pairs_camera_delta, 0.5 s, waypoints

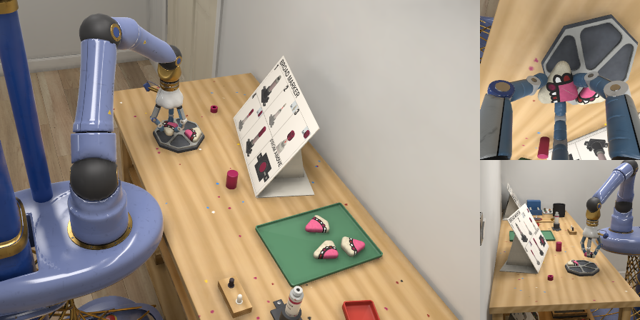R -234 -115 1630, -9 77 63, 86 -26 44, 40, tips 0 -28 146, 24 14 146, -24 15 146. Base. Camera 1053, 10 -76 -64

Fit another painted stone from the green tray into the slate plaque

position x=-16 y=-9 z=+20 rotation rx=+0.2 ry=+1.4 rz=+1.5 grip=-14 thumb thumb_x=+0 thumb_y=+11 thumb_z=-4 index index_x=-13 index_y=-8 index_z=-5 middle middle_x=+13 middle_y=-8 middle_z=-6 | base forward=+0 left=+0 turn_left=+0.0
